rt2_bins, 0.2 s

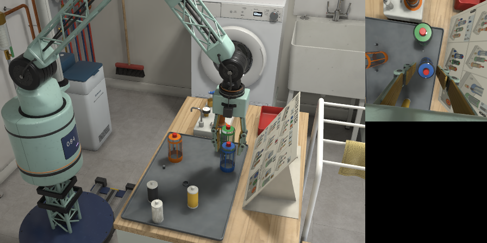R 840 -8 111, 0 0 -100, 100 -1 0, 74. Base. Camera 1035 -1215 1035, -25 79 -55, 96 29 -2

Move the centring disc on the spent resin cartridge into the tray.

0 128 128 149 128 128 128 148 128 128 128
